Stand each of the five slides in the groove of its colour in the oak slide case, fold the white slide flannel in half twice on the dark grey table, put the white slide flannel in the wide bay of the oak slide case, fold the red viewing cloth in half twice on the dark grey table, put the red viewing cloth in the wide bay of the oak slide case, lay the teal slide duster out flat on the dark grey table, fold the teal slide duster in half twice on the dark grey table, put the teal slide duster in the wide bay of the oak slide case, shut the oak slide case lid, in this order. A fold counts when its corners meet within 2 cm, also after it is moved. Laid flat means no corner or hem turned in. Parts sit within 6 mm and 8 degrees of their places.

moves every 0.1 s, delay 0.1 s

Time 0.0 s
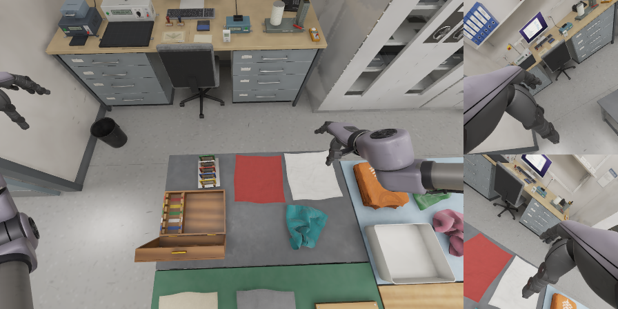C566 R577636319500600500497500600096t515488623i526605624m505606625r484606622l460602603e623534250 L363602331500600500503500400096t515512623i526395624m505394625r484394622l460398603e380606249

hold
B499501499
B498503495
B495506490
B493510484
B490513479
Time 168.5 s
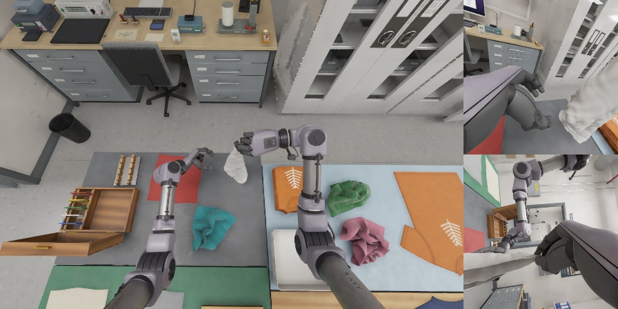C566 R511640323426553542435461435000t514543622i521554625m505552624r488543556l472540551e565645245 L479695329579562499500499400052t515487624i524420625m505419626r489460566l473462560e452650226

R500499498512494499500
R501499498511494499500
R501499498511494499500
R501498499511495499500
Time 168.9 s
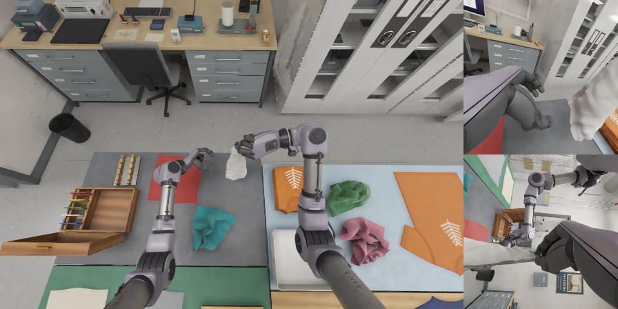C566 R512640322423546544441475423000t514543622i521554625m505552624r488543556l472540551e565644245 L479695329579562499500499400052t515487624i524420625m505419626r489460566l473462560e452650226

R500498499510495499500
R500499499509495499500
R500500499508495499500
R501500499507496499500
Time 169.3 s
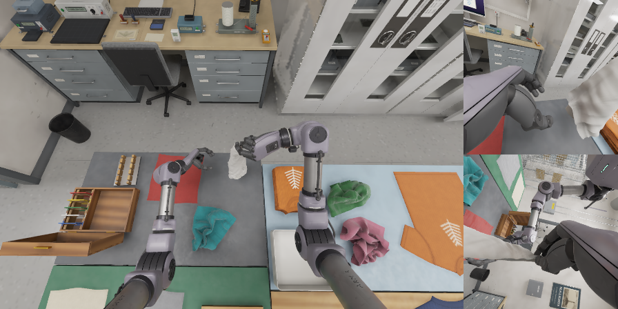C566 R512639321420540544447488416000t514543622i521554625m505552624r488543556l472540551e565644246 L479695329579562499500499400052t515487624i524420625m505419626r489460566l473462560e452650226

R500499499505498500500
R500500500502499500500
R500500500
hold
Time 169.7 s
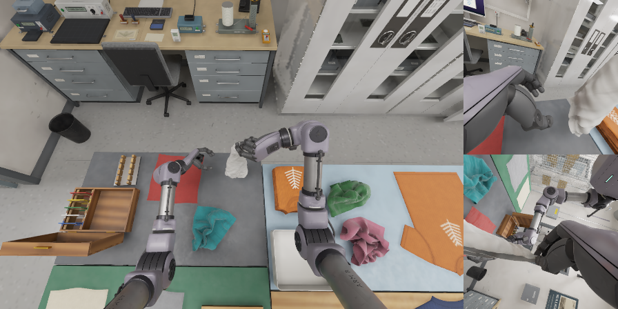C566 R512639321418537544451495413000t514543622i521554625m505552624r488543556l472540551e565644247 L479695329579562499500499400052t515487624i524420625m505419626r489460566l473462560e452650226

hold
hold
hold
hold
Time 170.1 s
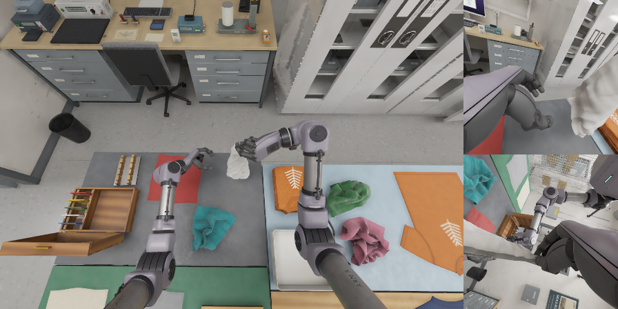C566 R512639321418537544451495413000t514543622i521554625m505552624r488543556l472540551e565643247 L479695329579562499500499400052t515487624i524420625m505419626r489460566l473462560e452650226

hold
hold
hold
hold
